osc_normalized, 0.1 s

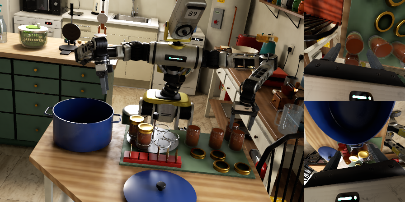R 458 -329 251, 18 21 -96, -98 -2 -19, 86. L 446 324 133, 0 0 -100, 0 -100 0, 80. Base. Camera 1859 -167 817, -92 4 -39, -1 99 12

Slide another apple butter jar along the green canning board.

[0.000, 0.000, 0.000, 0.000, 0.000, 0.000, -0.57, 0.000, -0.002, -0.074, 0.000, 0.000, 0.000, -0.45, 0.000, 0.000, 0.000]
